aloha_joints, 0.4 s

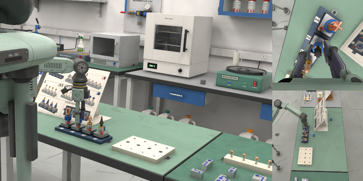R joints -55 111 89 104 69 86 -153, 712 7 75, 0 0 -100, 97 25 0, 38. Torso joints 605. Base. Camera -709 -738 584, 93 31 -22, 33 -94 7
[-0.958, 1.940, 1.555, 1.811, 1.209, 1.497, -2.668, 0.32, 0.605, 0.000, 0.000, 0.000]

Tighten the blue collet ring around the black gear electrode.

[-0.958, 1.941, 1.556, 1.812, 1.207, 1.496, -2.677, 0.18, 0.605, 0.000, 0.000, 0.000]
